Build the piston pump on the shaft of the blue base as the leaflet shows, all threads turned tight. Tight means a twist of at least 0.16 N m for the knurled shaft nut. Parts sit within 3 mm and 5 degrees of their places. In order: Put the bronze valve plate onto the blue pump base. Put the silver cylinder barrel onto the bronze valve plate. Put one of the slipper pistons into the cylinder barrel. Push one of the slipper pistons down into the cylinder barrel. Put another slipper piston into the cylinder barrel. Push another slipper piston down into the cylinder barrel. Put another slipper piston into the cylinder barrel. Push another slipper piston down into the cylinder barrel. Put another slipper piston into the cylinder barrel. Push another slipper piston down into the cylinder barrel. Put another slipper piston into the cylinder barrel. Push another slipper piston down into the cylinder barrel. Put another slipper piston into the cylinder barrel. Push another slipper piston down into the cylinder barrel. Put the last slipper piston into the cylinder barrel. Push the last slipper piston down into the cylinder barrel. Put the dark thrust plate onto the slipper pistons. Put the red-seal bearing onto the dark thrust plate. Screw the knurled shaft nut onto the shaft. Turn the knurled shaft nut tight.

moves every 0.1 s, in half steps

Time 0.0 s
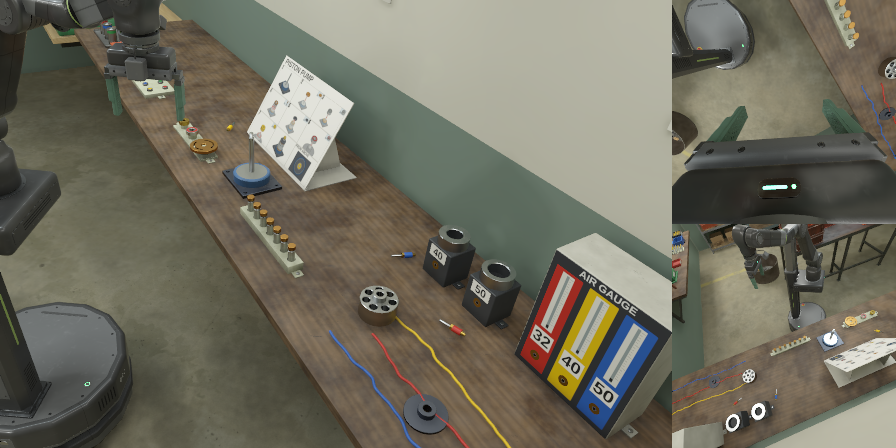C535 R418620496500600500600500496110e342586545

R497498504
B498498502
B491493508
B482485517
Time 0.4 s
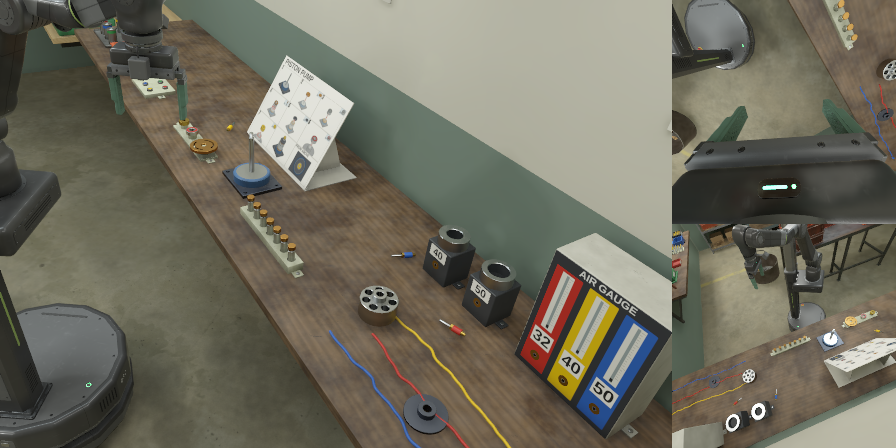C535 R419620497500600500600500497110e344586544

B473477526
B466470533
B461464539
B456460543
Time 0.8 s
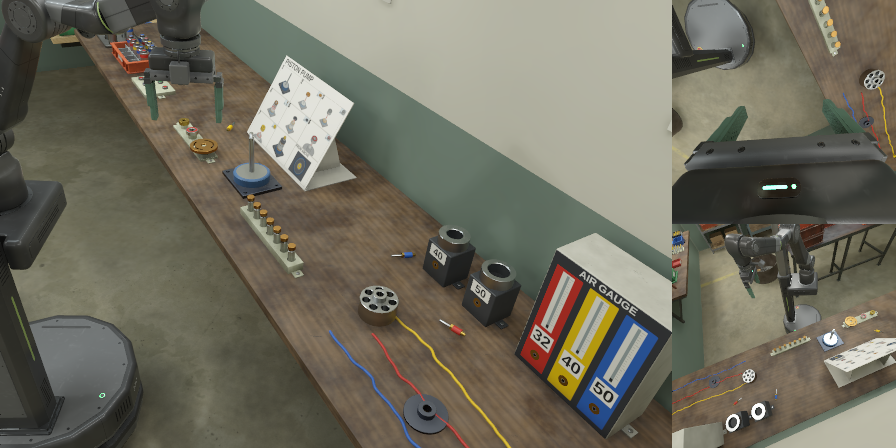C535 R439620496500600500600500508110e357586536

B453457546
B451456548
R496498502 B452455549
B453457547
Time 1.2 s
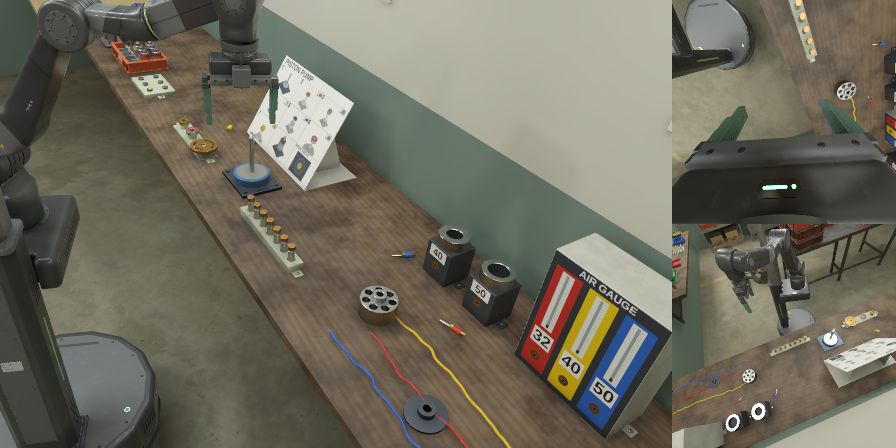C535 R465620498500600500597500523110e377586526

B456460544
B461464539
B467470533
B473477526
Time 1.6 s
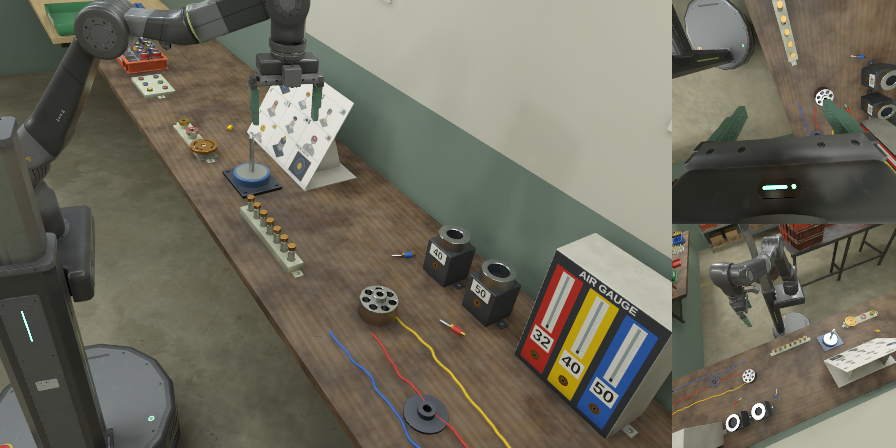C535 R485620503500600500594500533110e395586520

B481484519
B490491510
hold
hold
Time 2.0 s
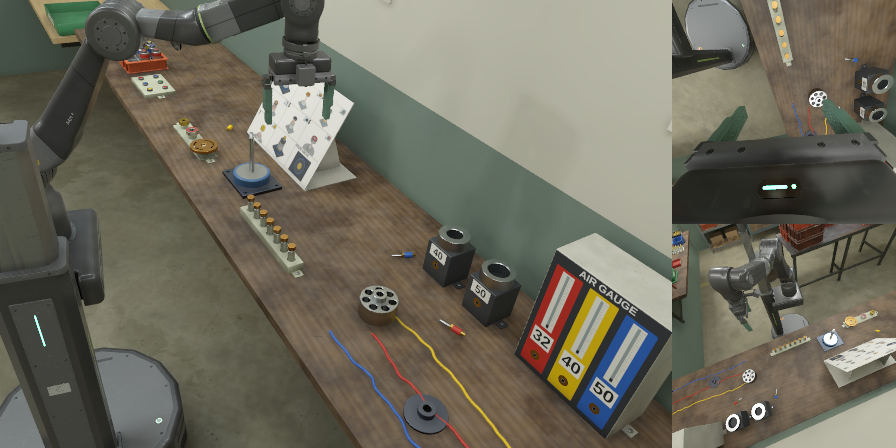C535 R489620505500600500593500536110e400585519

hold
hold
hold
hold
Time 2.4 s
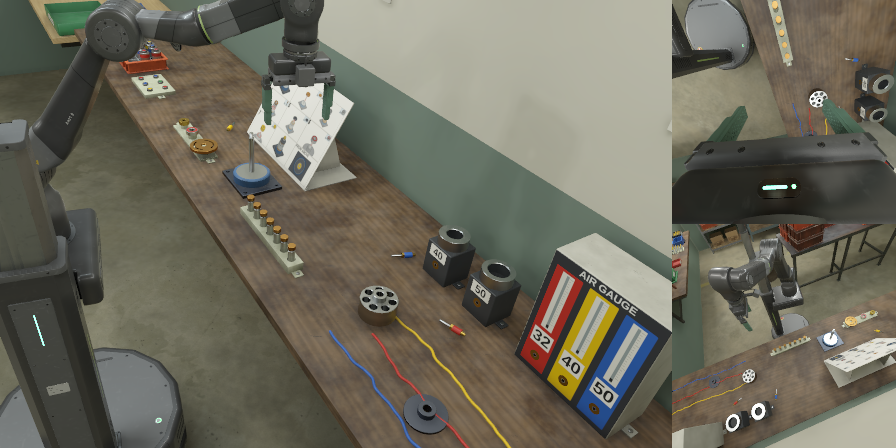C535 R489620504500600500593500536110e401586519

hold
R483508524497498499500
R470520548495496498500
R457528572492494497500
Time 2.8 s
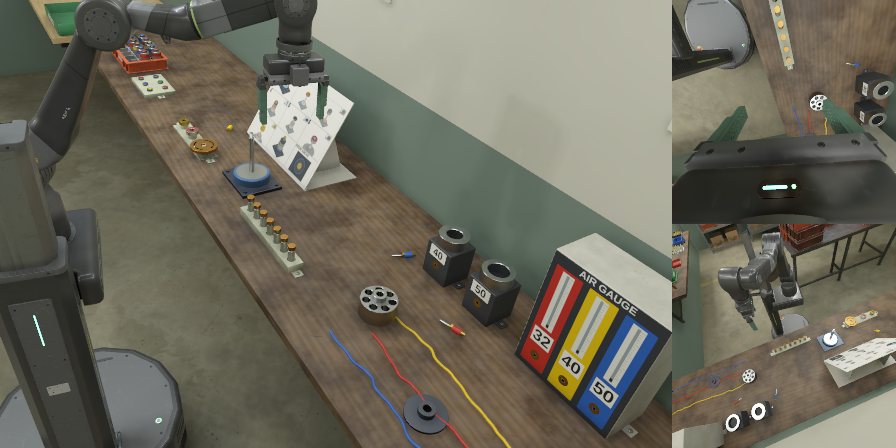C535 R485623511500600498593500538110e395582521

R452534581491494495500
R450538586491494495500
R448538587491494495500
R448538587491494495500
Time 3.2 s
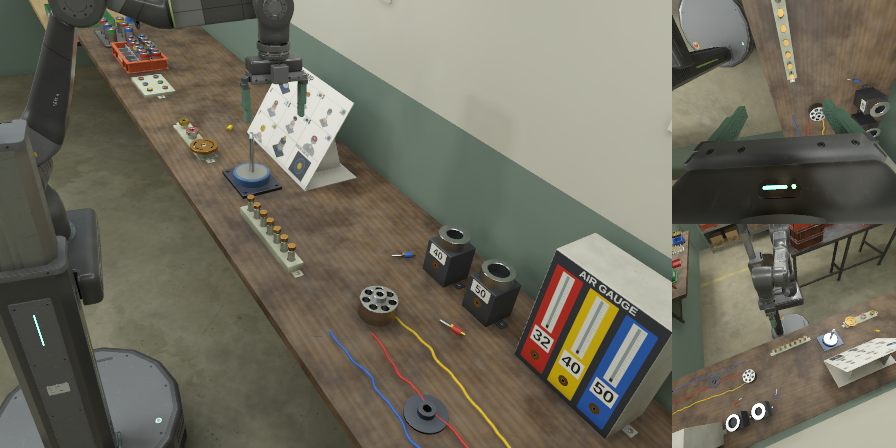C535 R475632529504599491591500542110e381574528

R448536587491494495500
R448536587489492496500
R448538587491492495500
R450538586491494495500
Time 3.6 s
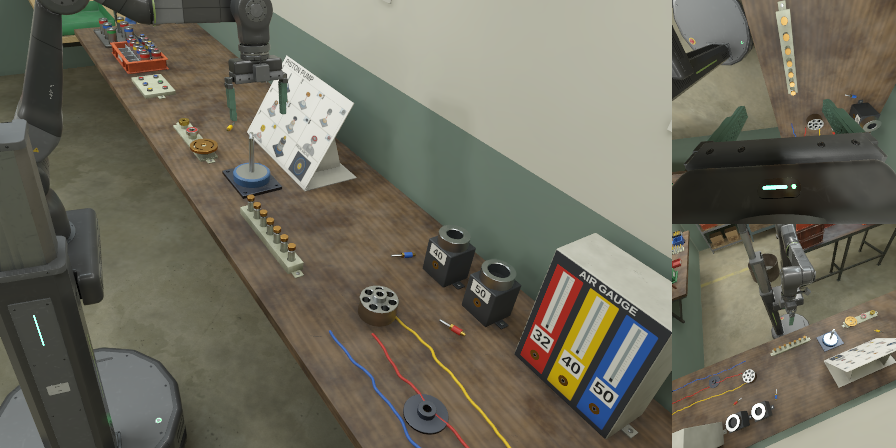C535 R464640548508598484588500547110e371571534

R450536586491494495500
R451538588491494495500
R450538586491492495500
R450538586493492495500
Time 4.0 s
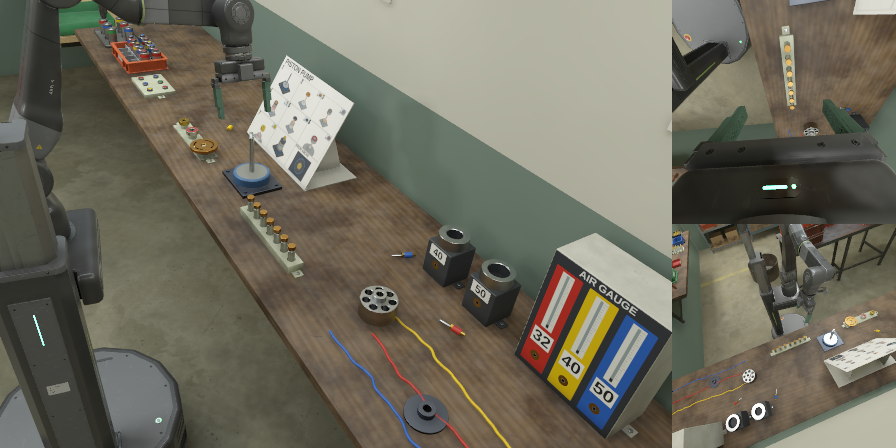C535 R453649566513597477586500551110e365570539

R448538587493494495500
R450536586491494495500
R450538586491492495500
R450538586493494495500
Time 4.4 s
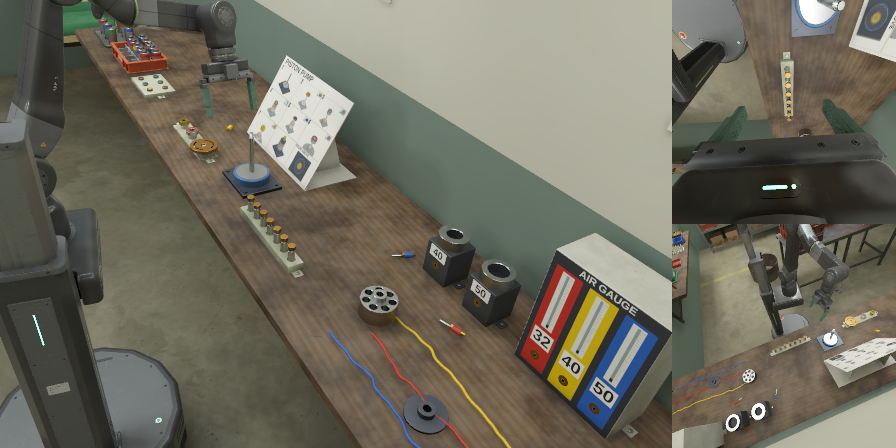C535 R442657585518594472583500555110e362571548

R449536584493494495500
R449538584493494495500
R452538585493492495500
R452538585493492495500
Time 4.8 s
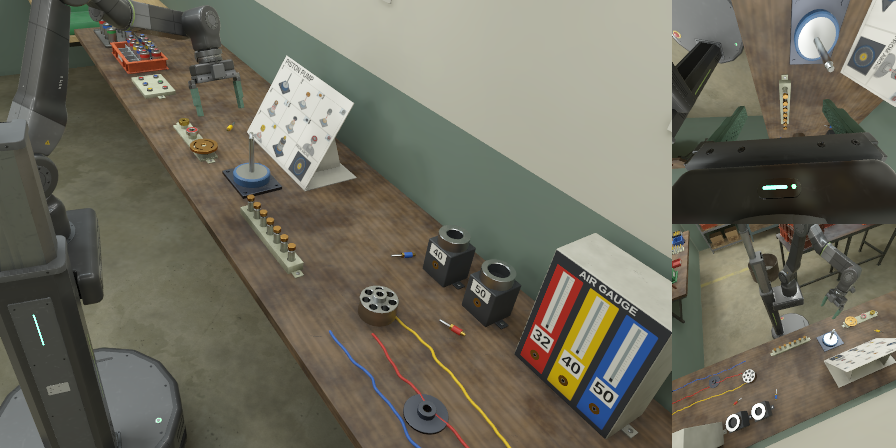C535 R432665603524591467580500560110e361575559

R452538585493494495500
R450536586493494495500
R450536586493494495500
R451538583493492495500
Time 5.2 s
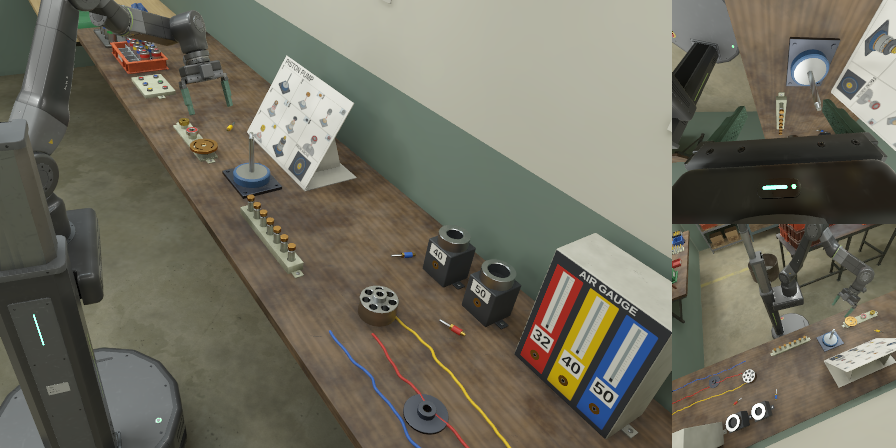C535 R421673622530588463578500563110e358581573

R453540582493492495500
R454544580493494495500
R456550579493494495500
R458558573495494494500
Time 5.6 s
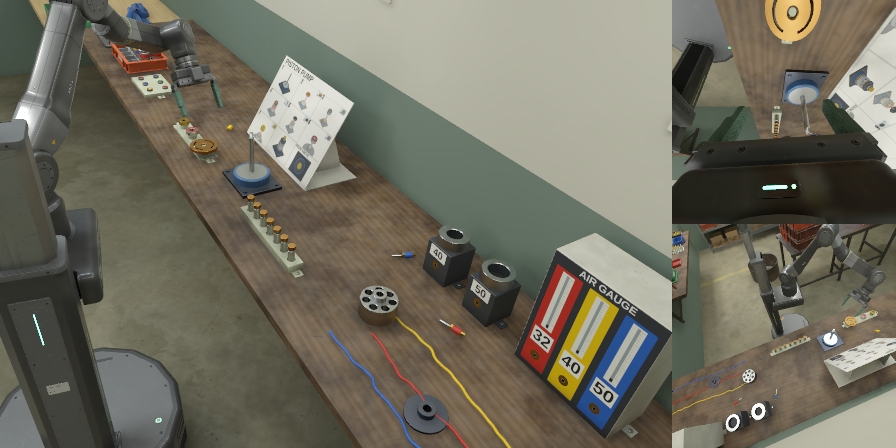C535 R411684640536584460574501567110e355591588

R459566568495494494500
R468576553496496495500
R478582537498496496500
R489572519
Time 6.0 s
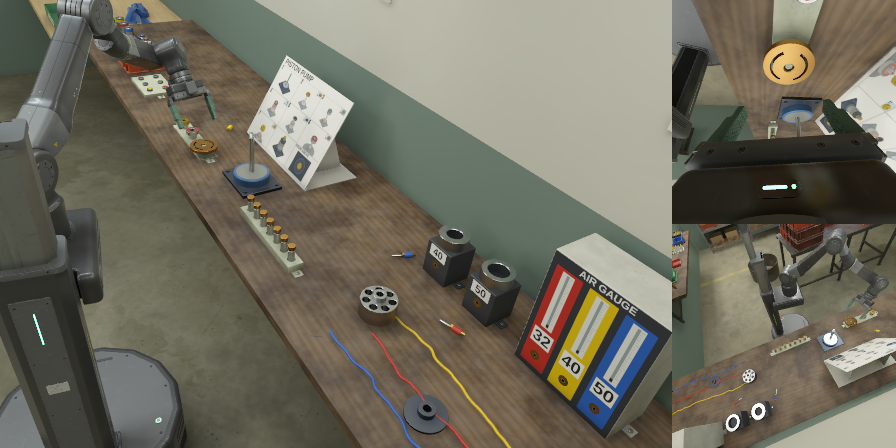C535 R405699650540582458572500569110e352604601

R495554504
R499528498500500500500
R498508496
hold
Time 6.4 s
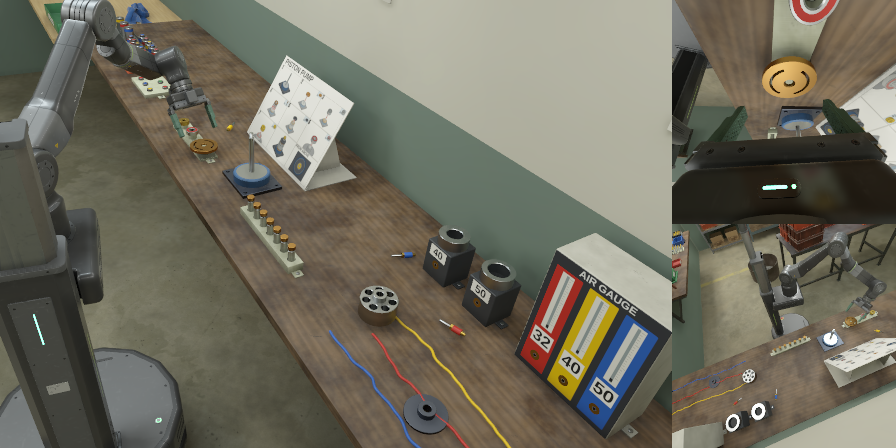C535 R405706651540582458572500569110e352609604

hold
R499498498
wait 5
R498496496
R497496495
hold
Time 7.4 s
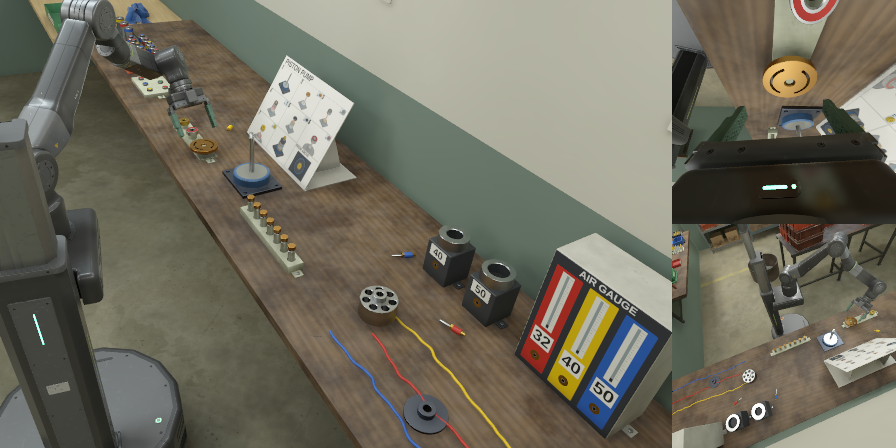C535 R405706651540582458572500569110e352608604

hold
hold
R511514499
R520532499
R518544500
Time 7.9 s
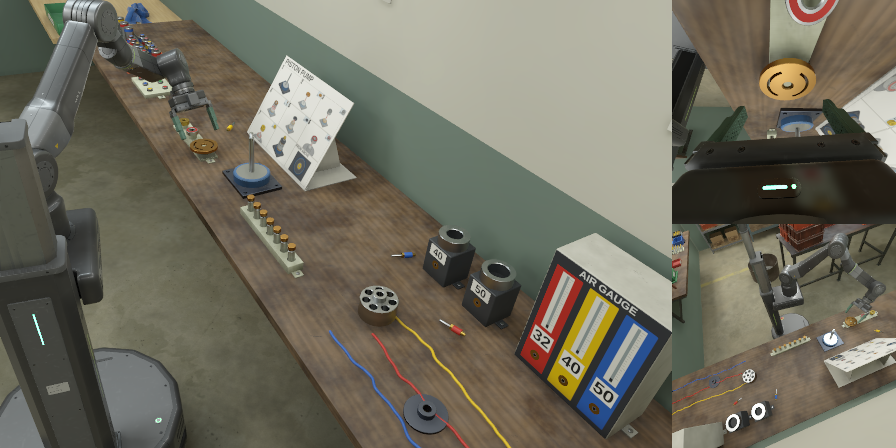C535 R406708651540582458572500569110e353611605

R511546499
R504538498
R499528498
R498512496
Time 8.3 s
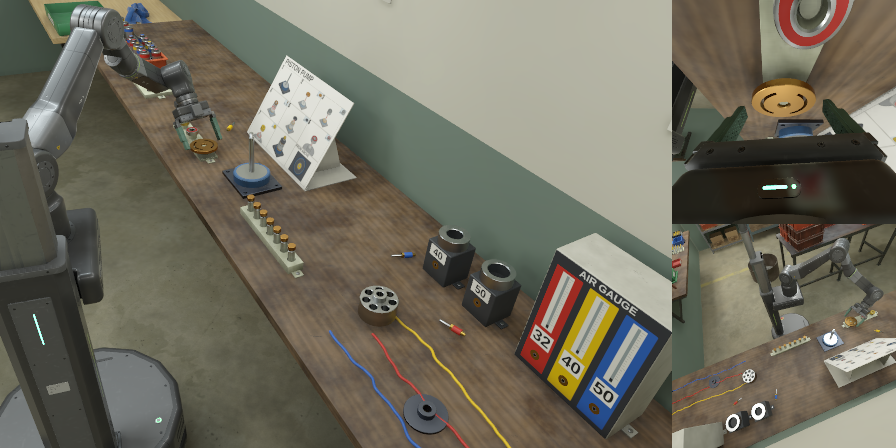C535 R408718651540582458572500569110e355616608

hold
R499498498
R499498498500500500460
R499498498500500500460
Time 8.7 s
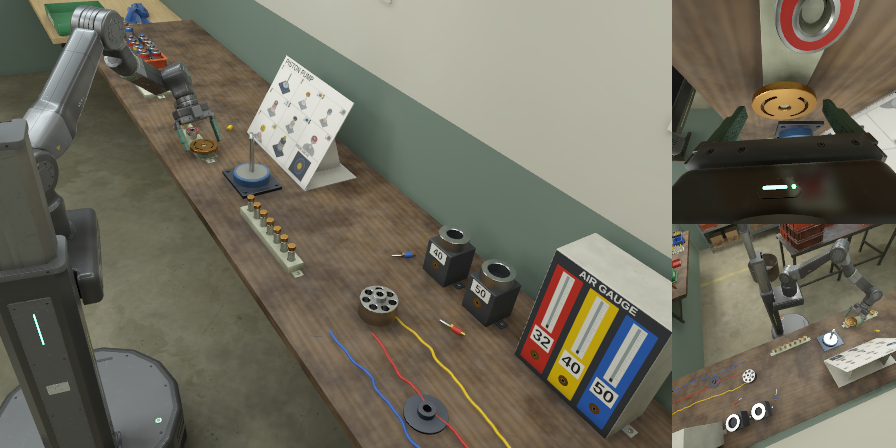C535 R408719651540582458572500569110e355616608

R499498498500500500460
R499498498500500500460
R498498496500500500490
R499498498500500500490
R499498498500500500490
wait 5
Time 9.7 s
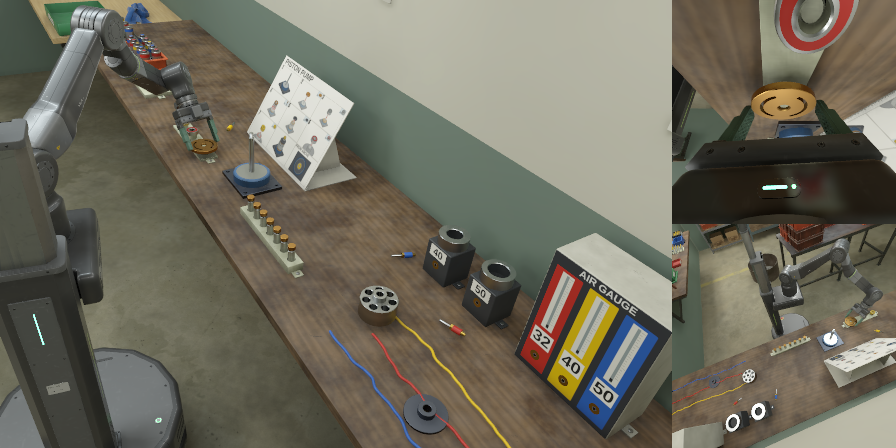C535 R408719651540582458572500569089e355616608

R499474498
R500446496
R509422487
R519410480
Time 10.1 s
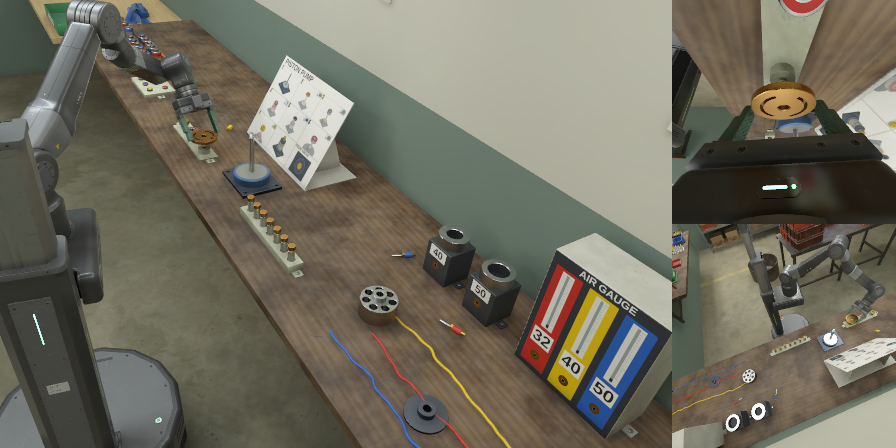C535 R409710650540582458572500569089e355610605

R530408470
R540412463
R546418456
R547420455
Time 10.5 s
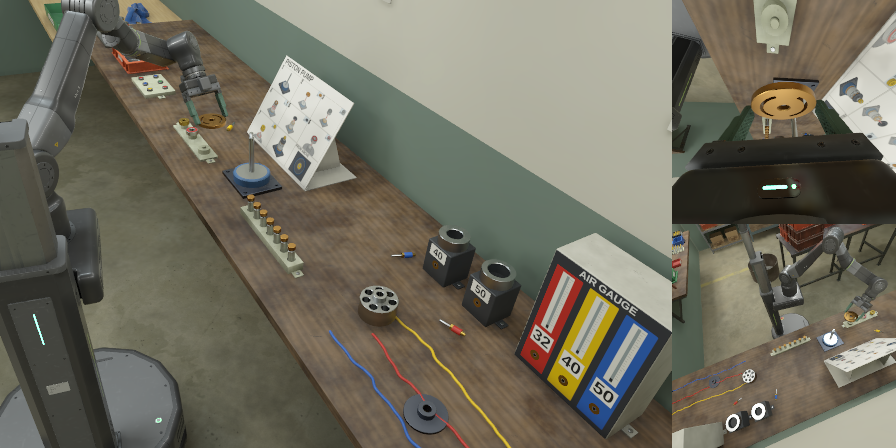C535 R419690642540582458572500569089e358600596

R547424455500502500500
R545430459
R535444466
R526458475
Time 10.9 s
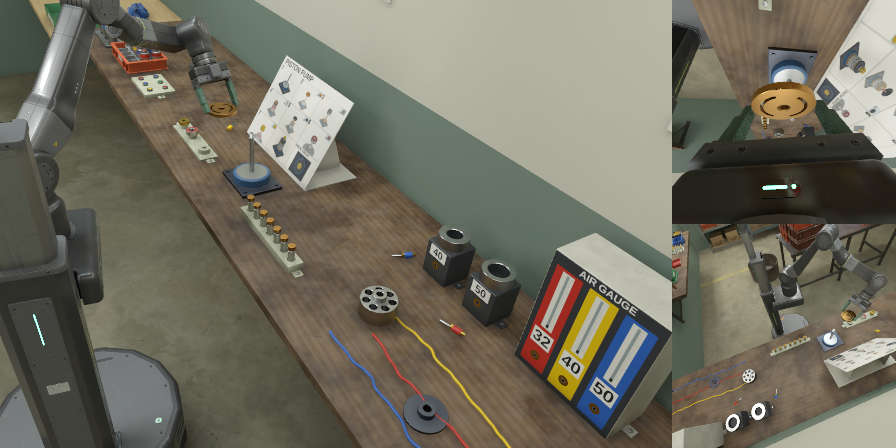C535 R428677634539582458573500569089e361593587

R513476485
R504488494
hold
hold
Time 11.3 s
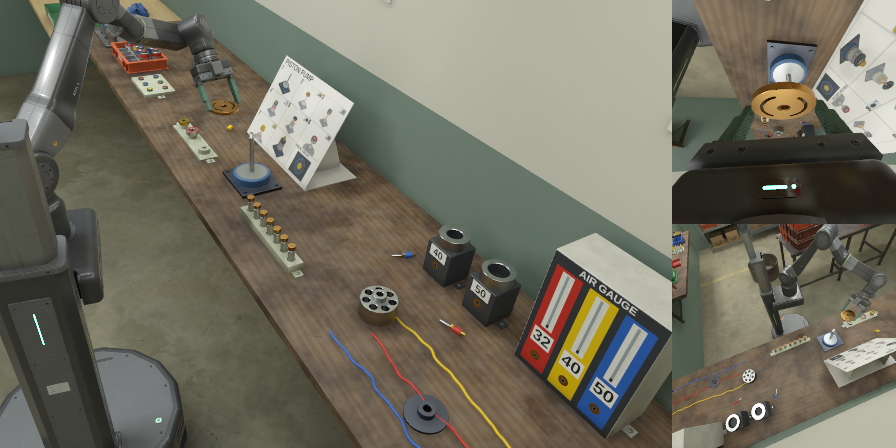C535 R429675633539582458573500569089e362592586

hold
R521496479
R544496457
R566496438
R574496432502498499500
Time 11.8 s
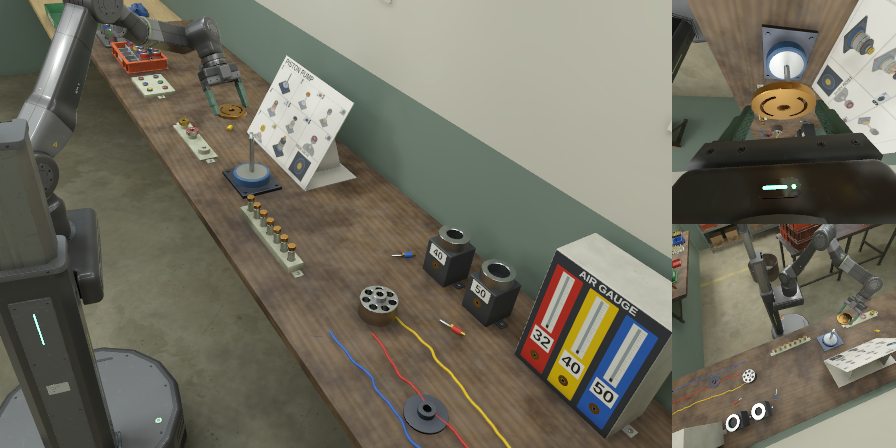C535 R438675626539582458573500569089e366590582

R569500436
R557506444
R539518461
R522526476
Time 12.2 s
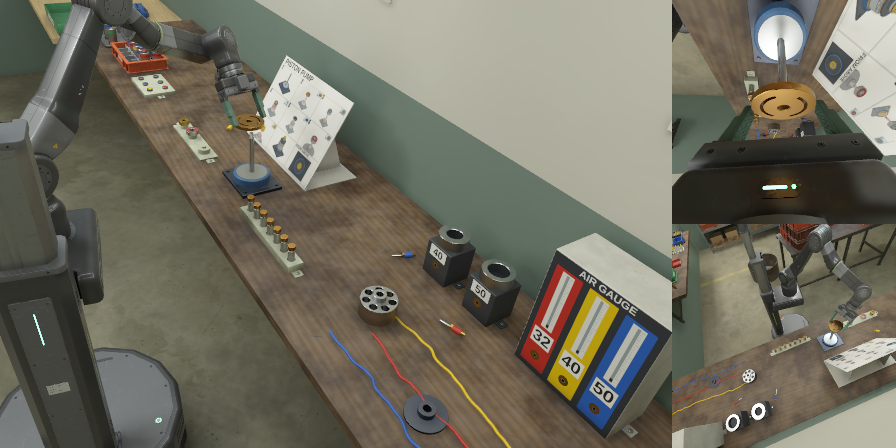C535 R451678615539582459572500569089e372590578

R506528490
R498526496
R497526499
R499530498
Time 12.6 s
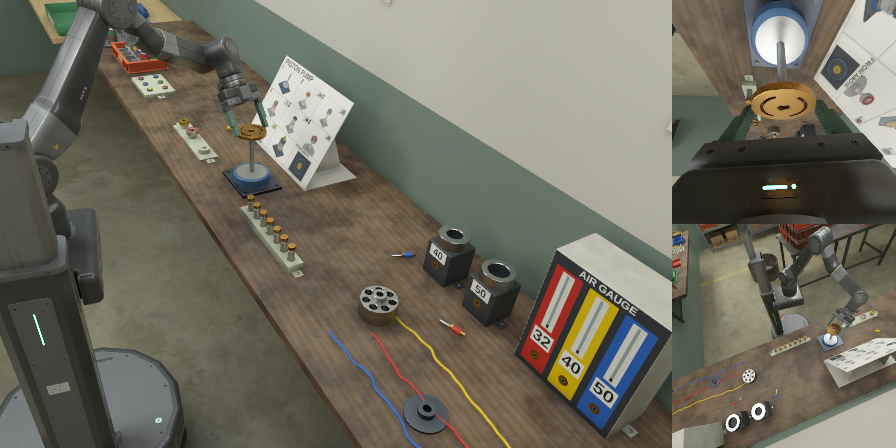C535 R452685614540582459572500569089e374592579

R499544498
R497558499
R497576499
R497588499
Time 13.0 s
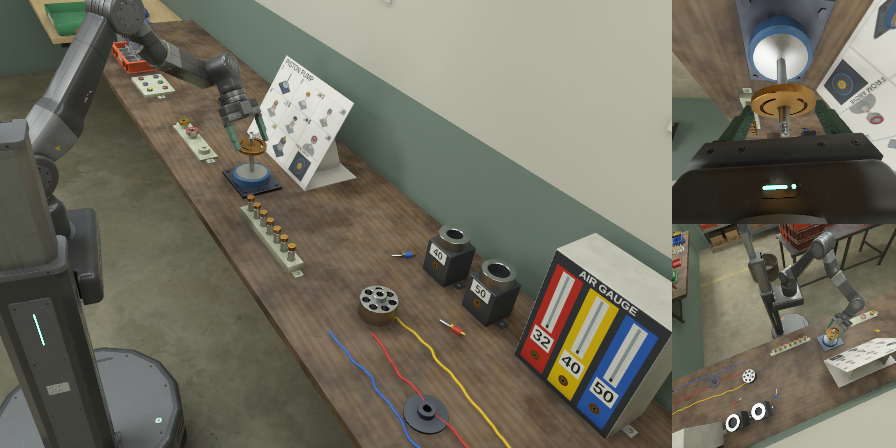C535 R452698614540582459572500569089e377597583

R497582499
R499568498
R497546499
R499532498500500500521
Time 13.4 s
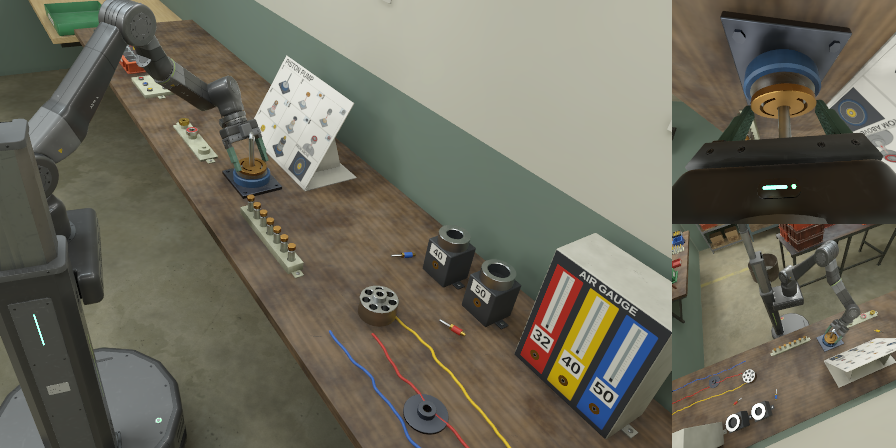C535 R452714614540582459572500569089e381605589

R499514498
hold
hold
hold
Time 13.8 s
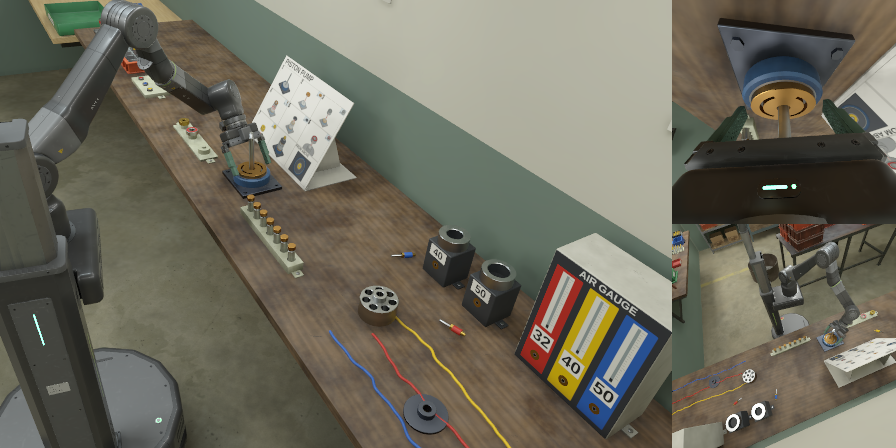C535 R453716614540582459572500569110e382606590

hold
R498470496
R498438496
R497410499
R497400499
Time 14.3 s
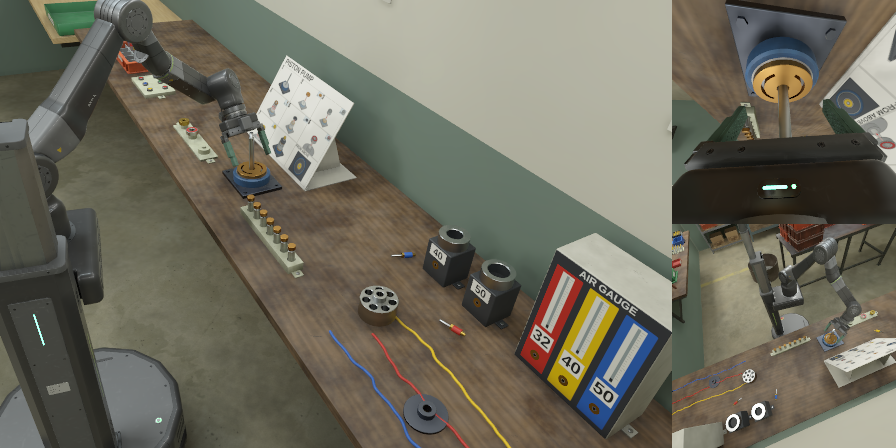C535 R452704614540582459572500569110e379600586

R499400498
R501410493
R511428477
R525448455
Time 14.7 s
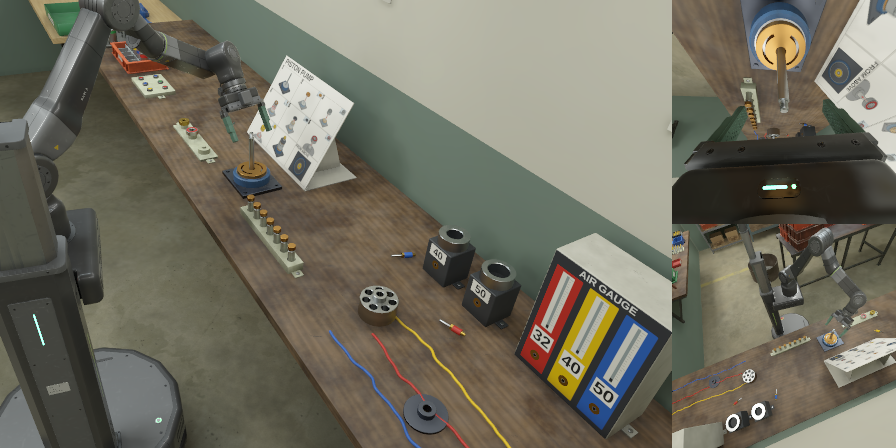C535 R453686612540582459572500569110e375592579

R542468429
R552482413
R557494406
R557500406
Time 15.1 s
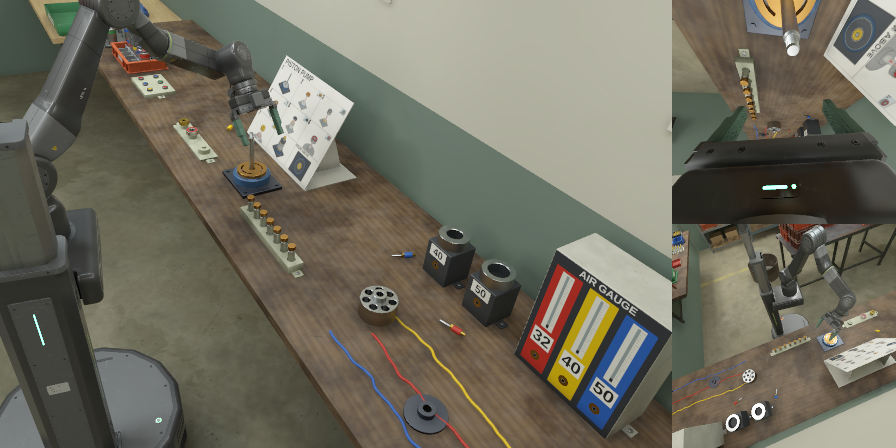C535 R464681595539582459572500569110e379588569

R555504407
R555506407
R555506407
R555506407
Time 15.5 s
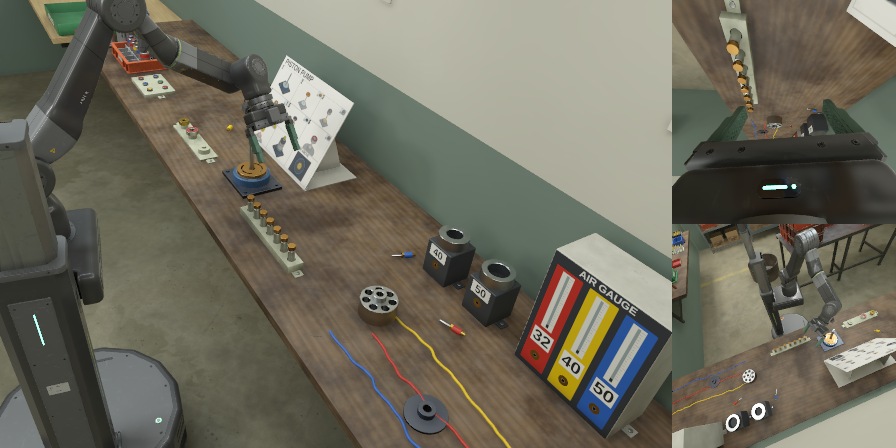C535 R477683575539582459572500569110e386587561

R556506409
R558506408
R558506408499500498500
R555506407
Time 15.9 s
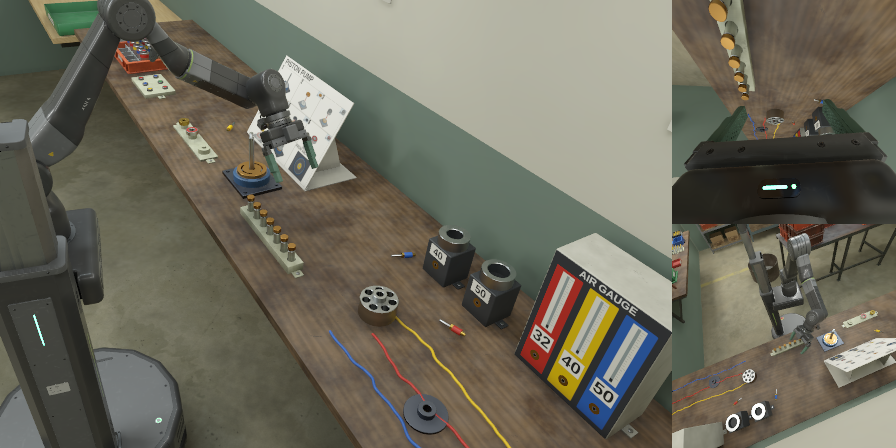C535 R489684558539582459572500569110e394588552

R554506408
R556506409
R556506409
R556506409
